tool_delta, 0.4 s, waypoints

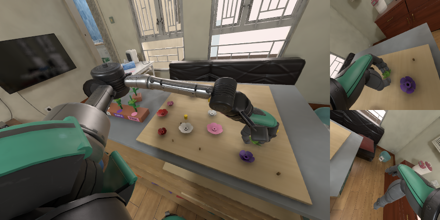R 499 83 -42, 0 100 0, 70 0 72, 96, tips 15 -12 123, 21 106 124, 4 106 125, -13 107 122, -28 104 102. L 235 340 216, 9 100 1, -99 9 -6, 22, tips 15 -28 124, 24 -66 125, 6 -66 125, -10 -40 66, -22 -39 60. Base. Head 45 30. Camera 1217, -10 62 78, 99 16 0

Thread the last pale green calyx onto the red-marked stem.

R500500500 L500500500500500500491t500496500i500505500m500505500r500500500l501500500 B500500500
